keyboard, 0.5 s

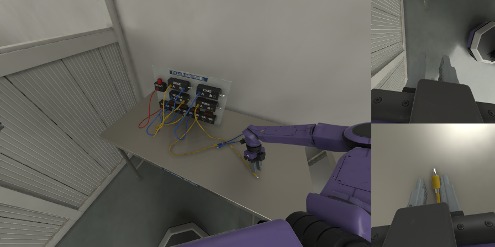R 377 647 287, 25 84 -48, -89 0 -46, 25. L -649 308 286, 15 96 23, 83 0 -56, 25. Base. Head -11 46. Camera 691, 0 72 70, 100 0 0

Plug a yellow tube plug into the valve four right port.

R> a1 f19 e1
